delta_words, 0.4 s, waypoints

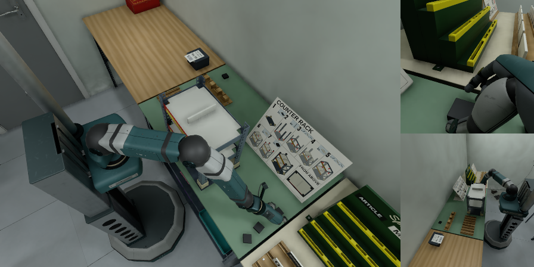R 356 1056 263, 53 77 36, 56 0 -83, 34, tips 15 13 124, 15 81 125, 6 43 74. Base. Camera 1908, 0 84 54, 100 0 0

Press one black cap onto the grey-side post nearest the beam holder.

R left 1 down 18 near 1 tipaway 0 close 1t500501500i500500500m500500500 B500500500
